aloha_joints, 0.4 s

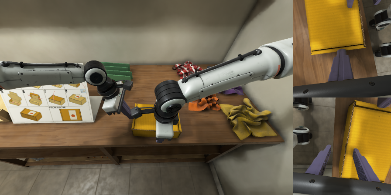R joints 102 21 -113 121 85 -70 12, 350 -53 83, 10 0 -99, 99 -4 10, 58. L joints 92 39 -104 107 96 -60 -27, 427 74 84, 0 -32 -95, -100 4 -1, 0. Torso joints 379. Base. Head 0 49. Camera 147 0 535, 66 0 -75, 0 -100 0
[1.606, 0.679, -1.822, 1.873, 1.668, -1.047, -0.470, 0.00, 1.784, 0.360, -1.964, 2.109, 1.477, -1.215, 0.217, 0.45, 0.379, 0.000, 0.000, 0.000, 0.001, 0.850]

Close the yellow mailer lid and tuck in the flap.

[1.657, 0.665, -1.791, 1.880, 1.716, -1.122, -0.450, 0.14, 1.904, 0.592, -1.966, 2.211, 1.430, -1.220, 0.093, 0.24, 0.378, 0.000, 0.000, 0.000, 0.004, 0.849]
